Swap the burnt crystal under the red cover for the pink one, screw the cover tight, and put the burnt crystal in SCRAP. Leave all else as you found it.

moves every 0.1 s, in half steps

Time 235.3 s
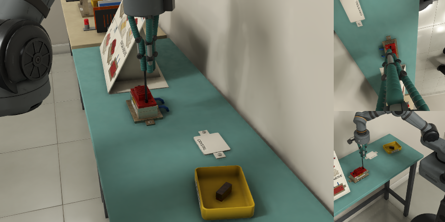C529 R486598486502600498440500420010e462504437

R509500513500390500500
R503498517500390500500
R500498518502390501500
R499500515502392501500
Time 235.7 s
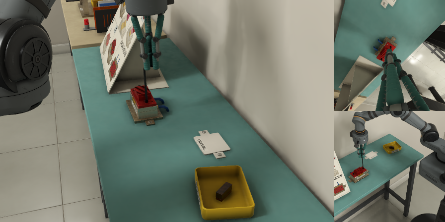C529 R487598490504600500518500402010e462505438

R497502514500390500500
R493500514500390500500
R488500514499390502500
R486500511499390502500e500510500
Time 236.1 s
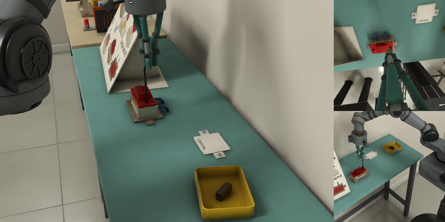C529 R485598493502600503585499447010e462506439

R486500506502390501500
R486500502502392501500
R485500499499392502500
R483500498499390502500
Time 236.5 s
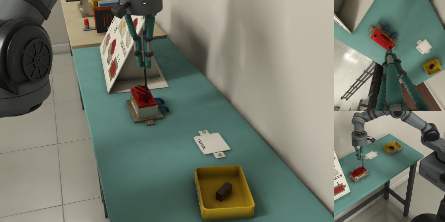C529 R482598493499600503596500527010e462507438

R485500495500390500500
R487500489500390500500
R488498487500392500500
R490500488499400502500
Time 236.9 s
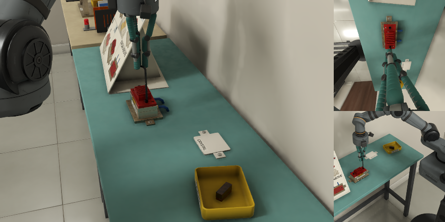C529 R479598492497600502545499589010e461506438

R495500488499412502500
R498500490500430500500
R500500491500450500500
R500500496500472500500
